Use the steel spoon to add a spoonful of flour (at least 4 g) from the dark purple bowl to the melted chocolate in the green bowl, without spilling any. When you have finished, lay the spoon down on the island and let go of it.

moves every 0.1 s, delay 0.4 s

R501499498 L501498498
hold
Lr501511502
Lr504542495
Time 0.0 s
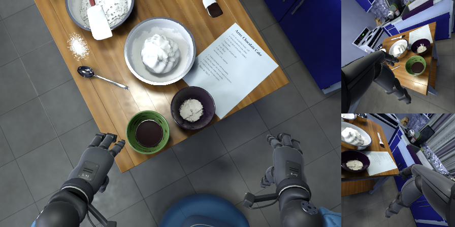C582 R563686246500600500530500595096t517487622i529606624m506607625r482607621e628641190 L463679245500600500470500405096t517513622i529394623m506393625r482393621e417685182

Lr505563468
Lr504551450
Lr501523457
hold
Lr500501493
Lr500499495
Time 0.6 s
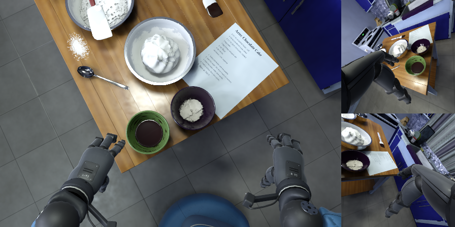C582 R563686246500600500530500595096t517487622i529606624m506607625r482607621e628641190 L463679245500600500470500405096t517513622i529394623m506393625r487450603e417685182

L499504503501500500500t500494502i499506501m500506500
L496511510502501500500t500489502i499511501m500512500
L494516515503502501500t500488501i499511501m500512500
L494516516504502501500t500488500i499512500m500512500
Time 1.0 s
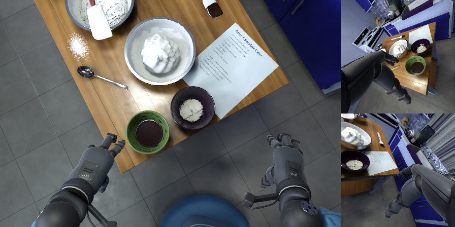C582 R563686246500600500530500595096t517487622i529606624m506607625r482607621e628641190 L463679245500600500470500405096t517513622i529394623m506393625r487461570e417685182

L494517517504502500500t500490500i499512500m500512500
L493520519504502500500t500488500i499511500m500512500
L492523521505502501500t500487500i499511500m500512500
L492525523505503501500t500489500i499512500m500512500
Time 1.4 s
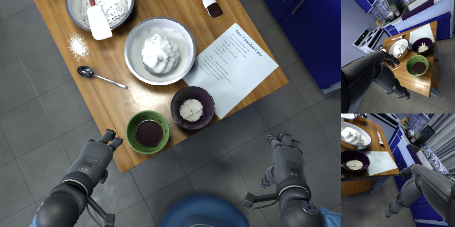C582 R563686246500600500530500595096t517487622i529606624m506607625r482607621e628641190 L461685251500600503468503405079t517501624i528406625m506405625r487460567e418690182

L491525524505503501500t500490500i499512500m500512500
L491523525505502501500t500491500i499506500m500511500
L491521526505502501500t500491500i499506500m500505500
L492519528504502501500t500499499i500504499m500502499
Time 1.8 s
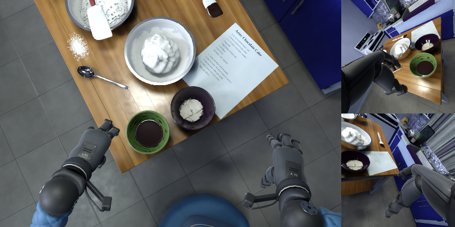C582 R563686246500600500530500595096t517487622i529606624m506607625r482607621e628641190 L458695261499600509465508407049t517487624i526421625m506420625r487460567e420696180

L493518529503502500500t501490497i499509498m500506498r500500498
L492516530503501500500t500500499i500501500m500501500r500501500
L492514531503501500500t500493499i500503500m500503500r500500499
L493511532503501500500t499503502i500497501m500498501r500500501
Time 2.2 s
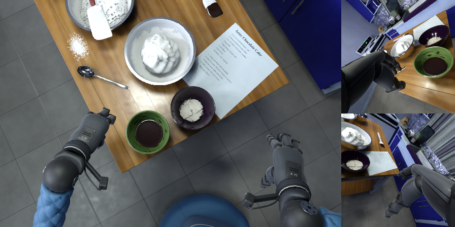C582 R563686246500600500530500595096t517487622i529606624m506607625r482607621e628641190 L454706273499599515461514409028t517476624i526431625m506432625r487460567e421698181

L492509533t500499501i500501500m500501500
L492507534t500502501i500497500m500498500
L494508534501500500500i500498500m500499500
L495509531
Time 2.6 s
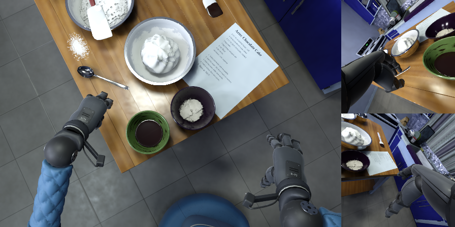C582 R563686246500600500530500595096t517487622i529606624m506607625r482607621e628641190 L450714288499598519459517410019t517471622i525436624m506435624r487460566e422693188

L496510527
L497511524502500501500
L498512520
L497511516501500500500
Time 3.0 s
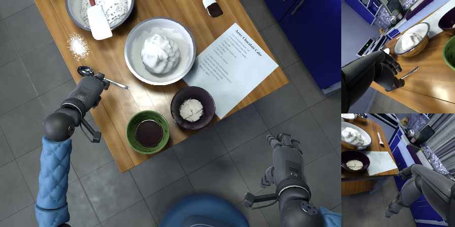C582 R563686246500600500530500595096t517487622i529606624m506607625r482607621e628641190 L446719303499598519459517410023t517473624i525433624m506433624r487460567e431697201

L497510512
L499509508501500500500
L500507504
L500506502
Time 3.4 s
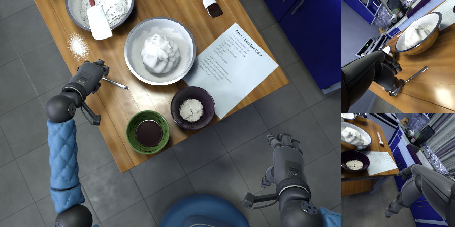C582 R563686246500600500530500595096t517487622i529606624m506607625r482607621e628641190 L445726314498598521459518411023t517473624i525433624m506433624r487460567e440698209

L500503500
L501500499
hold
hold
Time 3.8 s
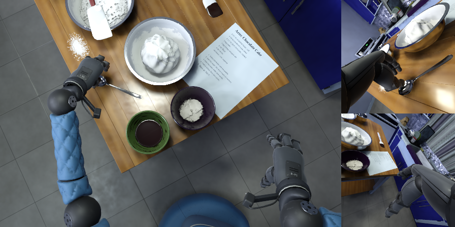C582 R563686246500600500530500595096t517487622i529606624m506607625r482607621e628641190 L444730318499598521458519411023t517473624i525433624m506433624r487460567e443698212

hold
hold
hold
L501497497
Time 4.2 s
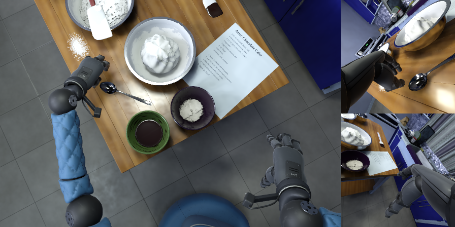C582 R563686246500600500530500595096t517487622i529606624m506607625r482607621e628641190 L444731318499598521458519411023t517473624i525433624m506433624r487460567e443698213

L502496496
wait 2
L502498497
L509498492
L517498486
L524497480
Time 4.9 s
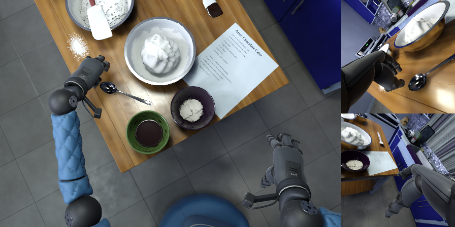C582 R563686246500600500530500595096t517487622i529606624m506607625r482607621e628641190 L444731318499598521459519411023t517473624i525433624m506433624r487460567e443699212

L529497478
L530498478
L527498480
L520497484
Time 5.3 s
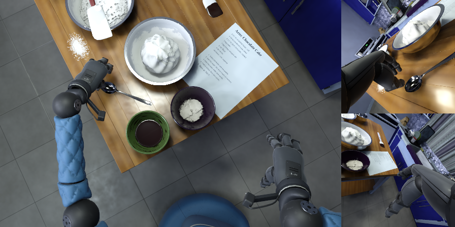C582 R563686246500600500530500595096t517487622i529606624m506607625r482607621e628641190 L449731314498598521459519411023t517473624i525433624m506433624r487460567e438702206

L514498488
L507499493500500500500
hold
L501498499
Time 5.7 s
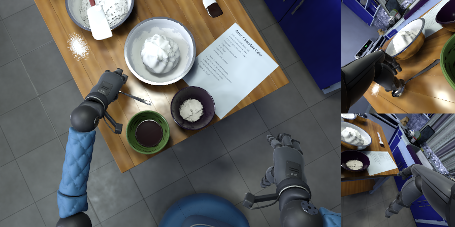C582 R563686246500600500530500595096t517487622i529606624m506607625r482607621e628641190 L461730305498598522459519411023t517473624i525433624m506433624r487460567e434704200

hold
hold
hold
hold
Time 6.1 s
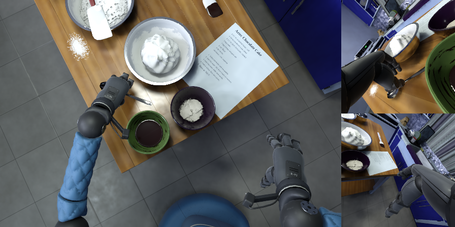C582 R563686246500600500530500595096t517487622i529606624m506607625r482607621e628641190 L463730303498598522459519411023t517473624i525433624m506433624r487460567e433704199

L500500499
R501498499 L500502499
L500503499
L499502499
L499502499
L500502499
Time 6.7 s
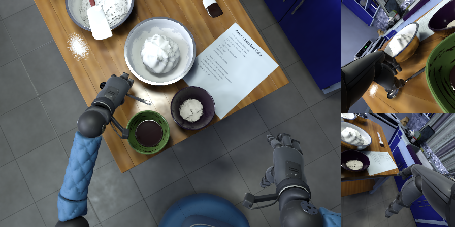C582 R563686246500600500530500595096t517487622i529606624m506607625r482607621e628641190 L463731303499598522459519411023t517473624i525433624m506433624r487460567e434704199

L501503499500501500500
L501503499
L501503498
L501503498
